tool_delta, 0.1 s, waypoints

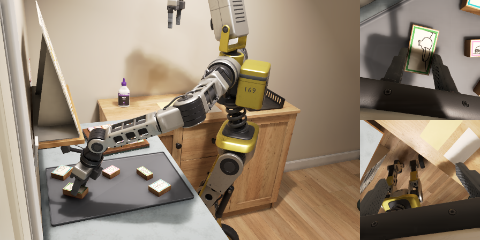R -7 305 1789, 0 100 0, 31 0 95, 110. L -283 712 951, -36 93 11, 30 0 95, 40. Base. Camera 756, 3 42 91, 100 -7 0

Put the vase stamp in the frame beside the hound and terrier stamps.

R499500500 L508506483501499498491 B500500500
